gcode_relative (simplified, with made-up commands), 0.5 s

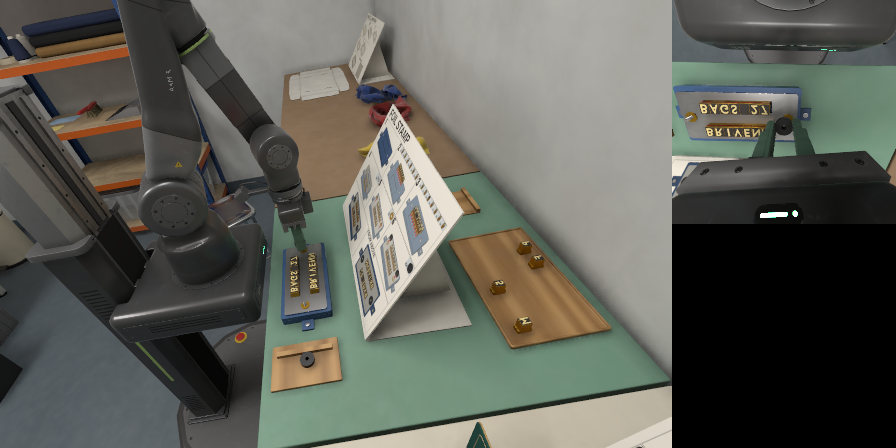R 277 -2 61, 0 -1 -100, -11 99 -1, 24. Base. Camera 370 -568 541, -1 78 -62, 98 -10 -14

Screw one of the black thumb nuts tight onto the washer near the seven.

G91 G1 X-0.1 Y3.7 Z-1.7 A0.0 B0.0 C1.2 S0.1
